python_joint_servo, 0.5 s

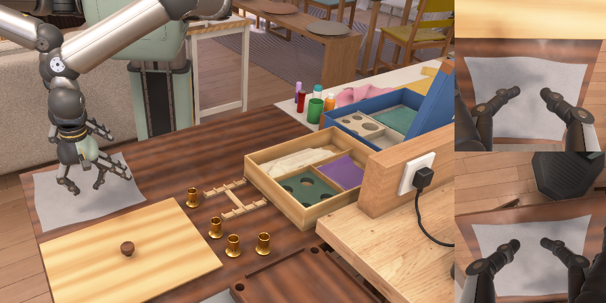R joints 106 33 -115 131 -69 0 62, 383 -135 872, 0 1 -100, -54 84 1, 30, tips 0 -25 145, 23 102 129, 0 23 146, -23 102 130. L joints 107 -2 -124 78 -59 24 -66, 561 -29 873, 0 -1 -100, 54 -84 1, 30, tips 0 25 145, 23 -103 129, 0 -23 146, -23 -102 129. Torso joints 697. Base. Camera 1321 400 1505, -83 -8 -55, -10 99 0
right.servo_j([1.849, 0.573, -2.006, 2.280, -1.202, -0.006, 1.079])
right.gripper.move(0.030)
right.move_thumb(0.000, -0.025, 0.145)
right.move_index(0.023, 0.102, 0.129)
right.move_middle(0.000, 0.023, 0.146)
right.move_ring(-0.023, 0.102, 0.130)
left.servo_j([1.874, -0.039, -2.163, 1.365, -1.023, 0.412, -1.146])
left.gripper.move(0.030)
left.move_thumb(0.000, 0.025, 0.145)
left.move_index(0.023, -0.103, 0.129)
left.move_middle(0.000, -0.023, 0.146)
left.move_ring(-0.023, -0.102, 0.129)
torso.move(0.697)
base.move(0.000, 0.000, 0.000)

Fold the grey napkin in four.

right.servo_j([1.846, 0.565, -2.003, 2.274, -1.202, -0.005, 1.081])
right.move_middle(0.000, 0.023, 0.147)
left.servo_j([1.875, -0.034, -2.163, 1.371, -1.022, 0.410, -1.146])
left.move_middle(0.000, -0.023, 0.147)
left.move_ring(-0.023, -0.102, 0.130)
